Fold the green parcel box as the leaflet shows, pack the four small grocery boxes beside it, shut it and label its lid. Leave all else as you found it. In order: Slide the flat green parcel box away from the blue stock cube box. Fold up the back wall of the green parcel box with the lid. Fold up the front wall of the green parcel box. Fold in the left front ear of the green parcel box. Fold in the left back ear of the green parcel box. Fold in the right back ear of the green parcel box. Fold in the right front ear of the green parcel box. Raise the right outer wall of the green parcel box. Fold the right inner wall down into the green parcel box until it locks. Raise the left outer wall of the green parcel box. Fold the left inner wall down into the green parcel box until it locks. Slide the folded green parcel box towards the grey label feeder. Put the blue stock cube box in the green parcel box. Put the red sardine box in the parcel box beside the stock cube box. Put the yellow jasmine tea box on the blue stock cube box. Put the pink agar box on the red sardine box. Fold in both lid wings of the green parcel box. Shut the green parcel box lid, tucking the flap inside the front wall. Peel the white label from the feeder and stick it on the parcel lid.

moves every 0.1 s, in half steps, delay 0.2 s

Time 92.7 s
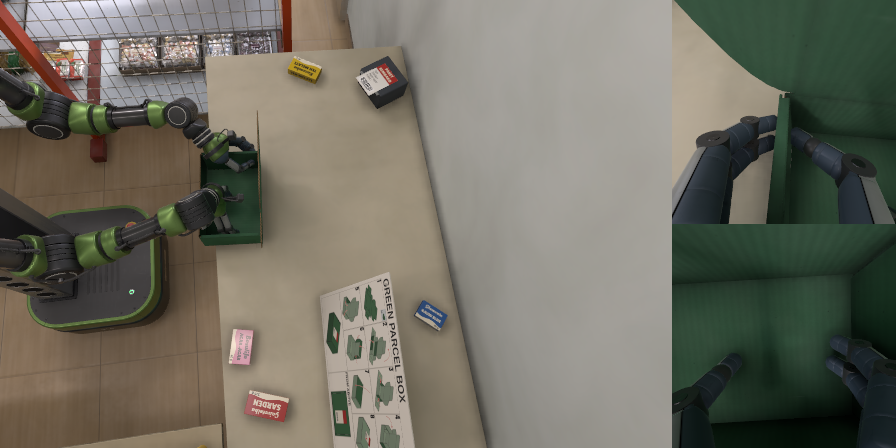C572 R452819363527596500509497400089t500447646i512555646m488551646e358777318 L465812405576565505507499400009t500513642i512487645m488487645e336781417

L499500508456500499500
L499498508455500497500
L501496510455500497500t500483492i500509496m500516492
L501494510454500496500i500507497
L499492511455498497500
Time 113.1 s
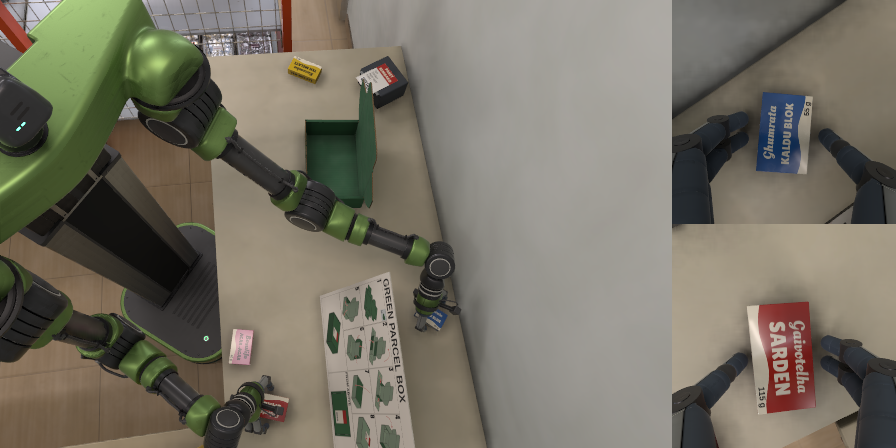C572 R481819232525596485479491403075t500453645i512546647m488546647e394784272 L595819290531593479445500417071t500544646i512457647m488456647e507756347

Rt500505500i500495500m500495500 Lt500495500i500505500m500505500
Rt500505500i500495500m500495500 Lt500495500i500505500m500505500
Rt500505500i500495500m500495500 Lt500495500i500505500m500505500
Rt500505500i500495500m500495500 L499498501t500495500i500505500m500505500
Rt500505500i500495500m500495500 Lt500495500i500505500m500505500
Rt500505500i500495500m500495500 Lt500495500i500505500m500505500
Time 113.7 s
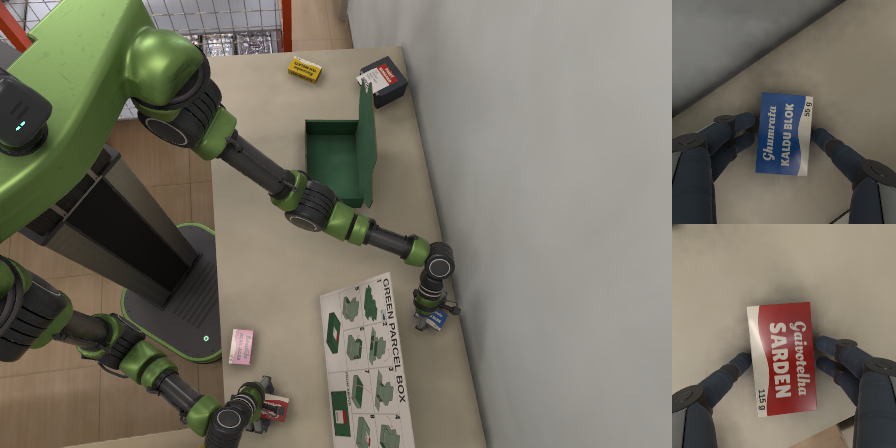C572 R481819232525596486479491403065t500458645i512540647m488540647e394783271 L595819290531593479445500417058t500538646i512463647m488462647e507756347

Rt500505500i500495500m500495500 Lt500495500i500505500m500505500
Rt500499500i500495500m500495500 Lt500500499i500501500m500505500
Rt500501500i500499500m500499500 Lt500497499i500502499m500502499
Rt500505499i500497499m500497499 Lt500493498i500504499m500504499
Rt500510499i500495499m500496499 Lt500489498i500507499m500506499
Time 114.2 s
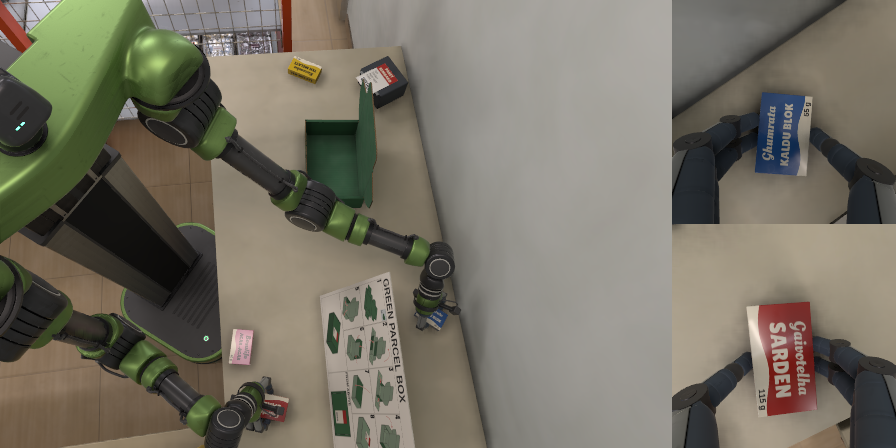C572 R481819232525596486479491403055t500462645i512535647m488534647e394783272 L595819290531593479445500417049t500534646i512467647m488468647e507756347

R499494501t500511499i500494499m500494499 L497492500
R496472501496500490500i500493499 L497466500m500507499
R493448501491500481500m500493499 L499434501t500492499i500508499
R491428502489500475500 L496410504
R494420502489500475500 L491400511
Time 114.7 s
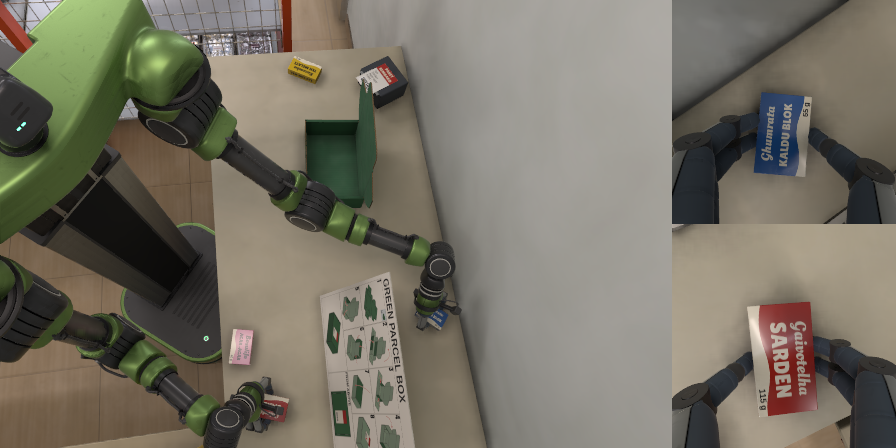C572 R481817232528595485479491403053t500464645i512535647m488534646e394784272 L595816290531593479444500417047t500531645i512467647m488467647e507756347

R511416504490500480500 L485396519499498499500
R528414505492500485500 L481394527
R545414506495500491500 L475390533497498497500
R551420506 L474388537497498497500
R538444507 L472386538499496496500
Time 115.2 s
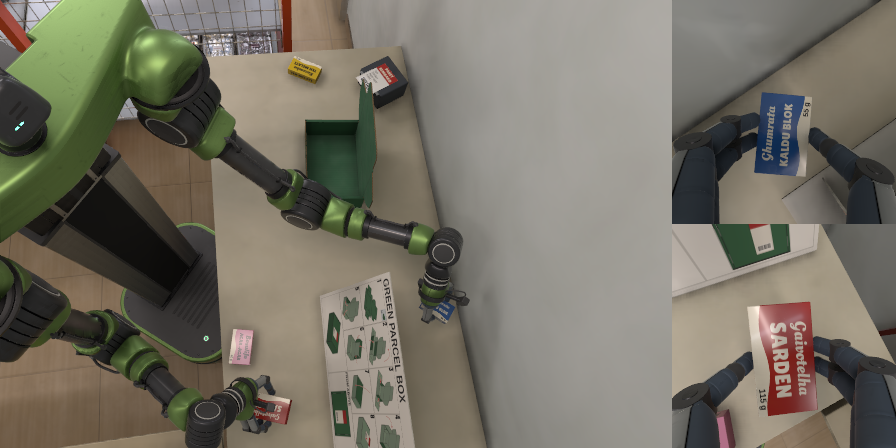C572 R484800232541588478477487404053t500464645i512535647m488534646e391784274 L593795293532592479445500416047t500532645i512468647m488468647e505759349

L471386539499496496500
L471384539
L471390536497498497500
L480422526499498499500
L488460513
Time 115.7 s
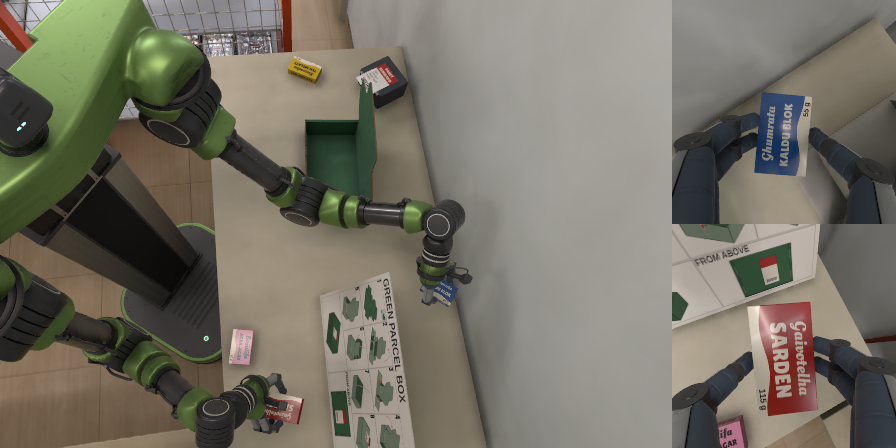C572 R490791233542588477477486404053t500464645i512535647m488534646e399783269 L587771301535591478447500415047t500532645i512468647m488468647e504761352

hold
hold
hold
R497496500
R497492500 L499492501
R499482501e503484497 L499482501e501482499
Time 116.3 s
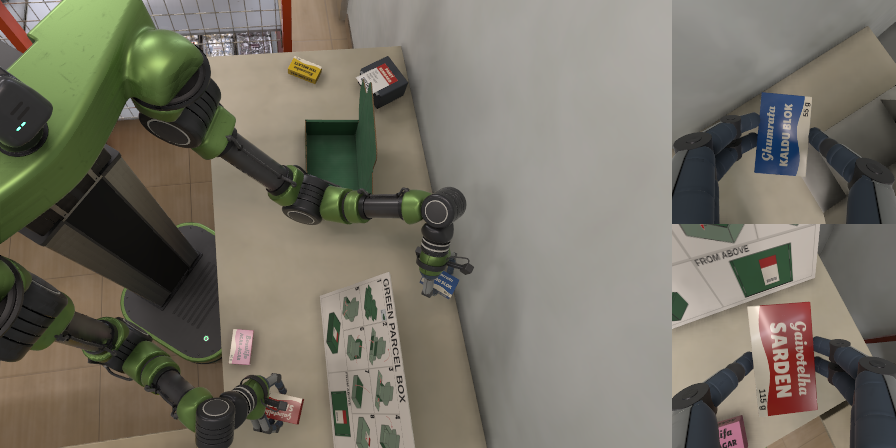C572 R490791233542588477477486404053t500464645i512535647m488534646e399783269 L586764304536591478448500415047t500532645i512468647m488468647e505760352

R499468501e501468499 L499468501e500468500
R499454501e501452499 L497454500e500454500
R497444500e503448497 L496444501e501446499
R497432500e509446495 L496432501e506442498
R497434500e509446495 L497434500e506442498
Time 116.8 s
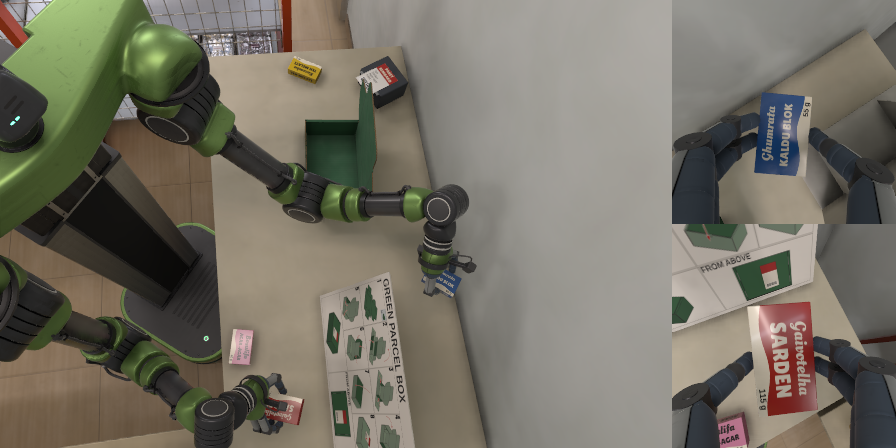C572 R490787233542588477477486404053t500464645i512535647m488534646e399779269 L586759304536591478448500415047t500532645i512468647m488468647e505755352

R499440501e506448498 L499440501e504444499
R499448501e501448499 L499446501e501446499
R499450501e500448500 L499448501e500448500
R497448500e501448499 L497446500e501446499
R497446500e501448499 L497446500e501446499
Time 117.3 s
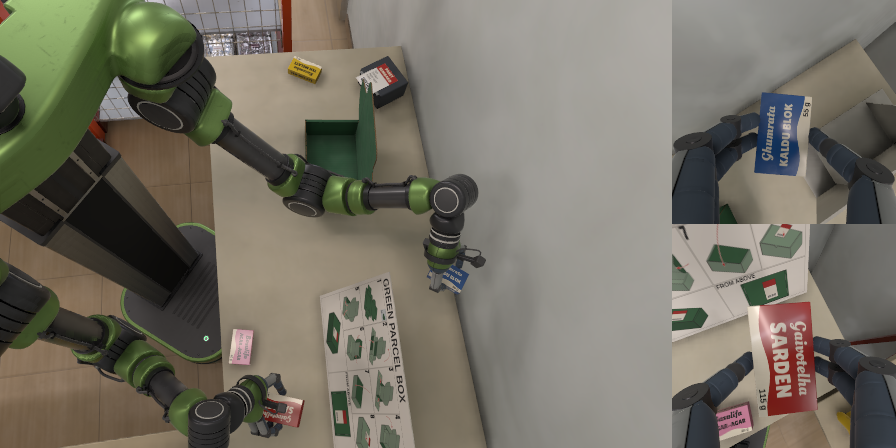C572 R490774233542588477477486404053t500464645i512535647m488534646e400767269 L586747304536591478448500415047t500532645i512468647m488468647e506744352

R497446500e501448499 L497448500e500446500
R497446500e501446499 L497446500e500446500
R497444500e501446499 L497444500e501446499
R497444500e501446499 L497444500e501446499
R497444503e503446497 L496442501e501446499
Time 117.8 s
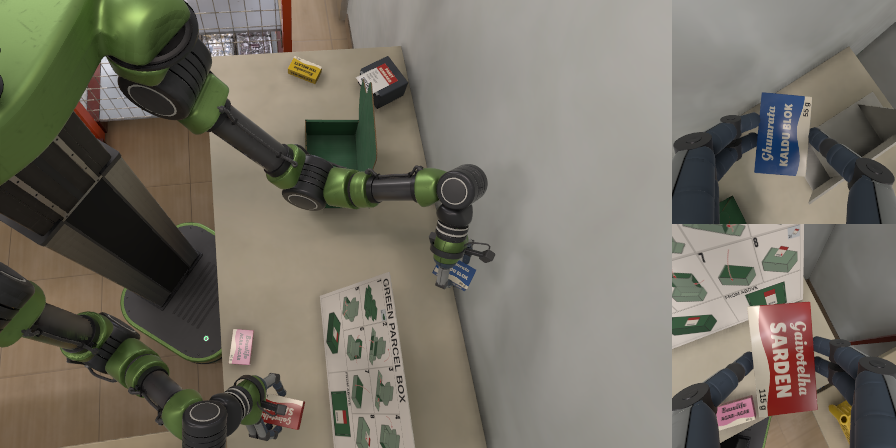C572 R490763233542588477477486404053t500464645i512535647m488534646e400756269 L586736304536591478448500415047t500532645i512468647m488468647e506732352

R497448503e501448499 L497448503e500446500
R497448503e501448499 L497448503e500446500
R497446500e501448499 L499446501e501446499
R497448500e501448499 L497446500e501446499
R497456500e499448501 L497454500e497450500
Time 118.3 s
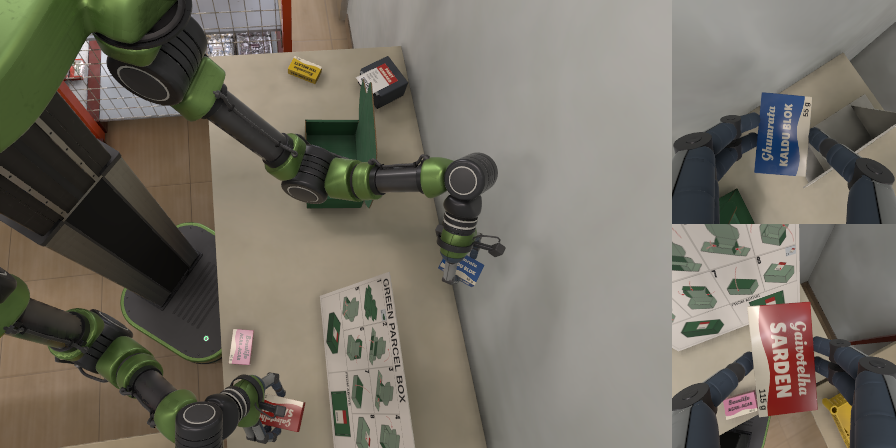C572 R490752233542588477477486404053t500464645i512535647m488534646e399745269 L586724304536591478448500415047t500532645i512468647m488468647e506721352

R497468500e497458503 L497468500e496460501
hold
hold
hold
hold
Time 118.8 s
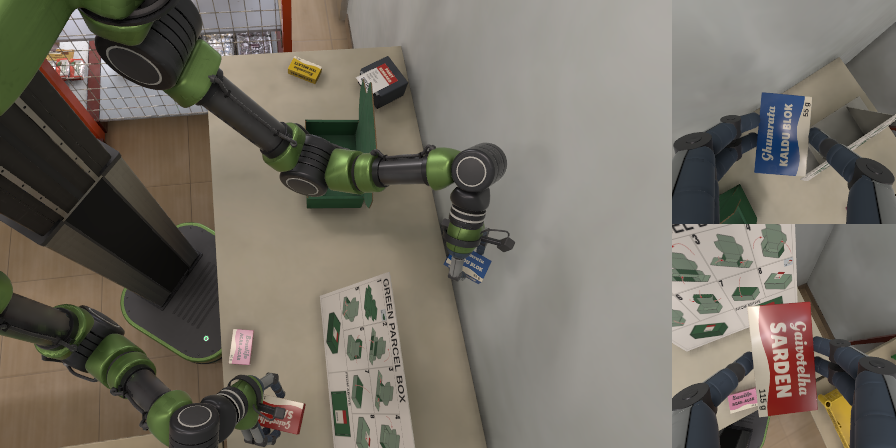C572 R490744233542588477477486404053t500464645i512535647m488534646e399735269 L586716304536591478448500415047t500532645i512468647m488468647e505712352

hold
hold
hold
B497505507
B492514520
B486525535
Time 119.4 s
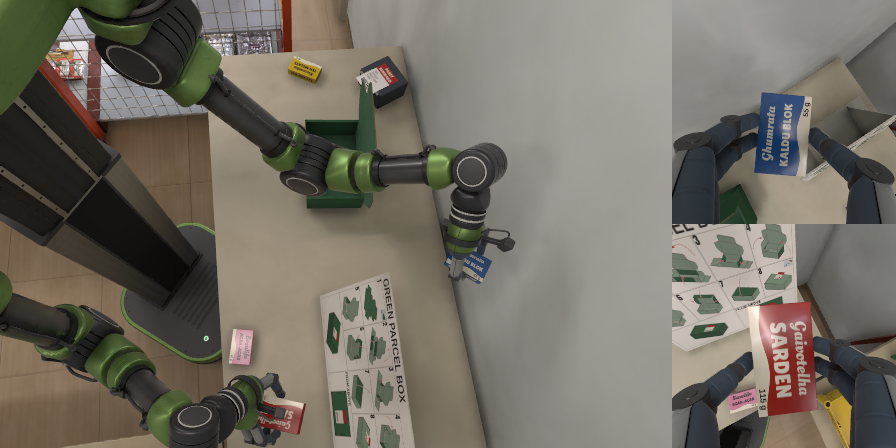C572 R490743233542588477477486404053t500464645i512535647m488534646e399735269 L586716304536591478448500415047t500532645i512468647m488468647e505712352

B480534547
B475541558
R499494514 B471547568
B468551574
B466554577
